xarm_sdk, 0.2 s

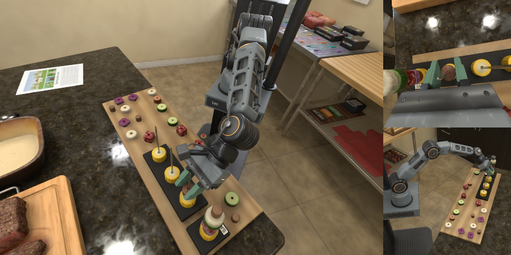R 727 70 114, 62 -35 -70, -49 -87 0, 31. Base. Camera 908 151 552, -62 -27 -74, -45 89 5
arm.set_servo_cartesian([726.5, 70.3, 113.5, 179.9, -45.4, -29.2])
arm.set_gripper_position(277)
base.move(0.0, 0.0, 0.0)

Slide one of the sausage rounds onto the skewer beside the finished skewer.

arm.set_servo_cartesian([726.5, 70.4, 90.4, 179.9, -45.4, -29.2])
arm.set_gripper_position(376)
